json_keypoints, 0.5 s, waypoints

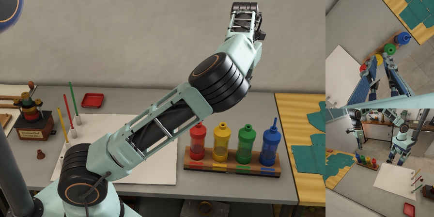R 624 -48 336, 16 2 -99, 14 -99 0, 19. Base. Camera -258 -501 1058, 57 52 -64, 65 -76 -3
{"arm": {"points": [604.1, -50.4, 454.3, 621.0, -28.5, 336.0, 626.3, -67.1, 336.0]}, "base": [0.0, 0.0, 0.000]}

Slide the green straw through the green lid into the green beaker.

{"arm": {"points": [535.5, 136.5, 450.4, 542.9, 159.5, 331.3, 553.1, 121.9, 331.0]}}
